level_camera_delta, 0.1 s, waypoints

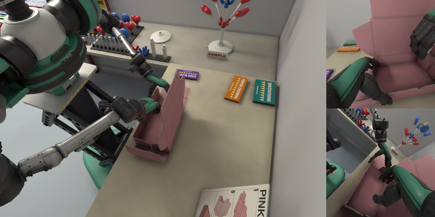R -133 635 446, 4 100 1, 35 -2 94, 48, tips 15 15 124, 21 78 125, 4 78 125, -13 79 122, -27 81 109. L -90 710 584, -3 81 -58, -98 10 18, 96, tips 15 12 122, 21 -106 124, 7 -108 124, -15 -109 120, -28 -103 103. Base. Camera 773, -9 79 61, 99 11 0

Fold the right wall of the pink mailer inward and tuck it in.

R499499493498500500501t500500500i500500500m500501500r500500500l500500500 L500501500500500502500t500500500i500500500m497499499r502505501l500499499 B500500501
